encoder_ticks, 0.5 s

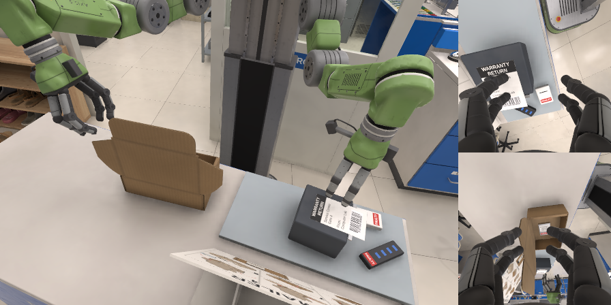R joints 14 7 66 38 141 153 -69, 556 -216 197, 0 41 -91, -100 0 0, 40, tips 18 -28 146, 18 28 146, -18 28 147, -18 -28 147. L joints 24 -10 49 78 105 165 62, 442 354 123, 0 -1 -100, -95 32 0, 86, tips 18 51 147, 18 -51 147, -18 -51 147, -18 51 147. Torso joints 810. Base. Camera 915 212 573, -70 -21 -68, -34 94 6
2211,2124,2804,2475,3656,3789,1267,40,18,-28,146,18,28,146,-18,28,147,-18,-28,147,2319,1939,2608,2941,3243,3928,2758,86,18,51,147,18,-51,147,-18,-51,147,-18,51,147,810,0,0,2048

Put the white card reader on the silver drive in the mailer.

2211,2124,2804,2475,3656,3789,1266,40,18,-28,146,18,28,146,-18,27,147,-18,-28,147,2440,2078,2442,2961,3283,3879,2883,86,18,51,147,18,-52,147,-18,-51,147,-18,51,147,810,0,0,2048
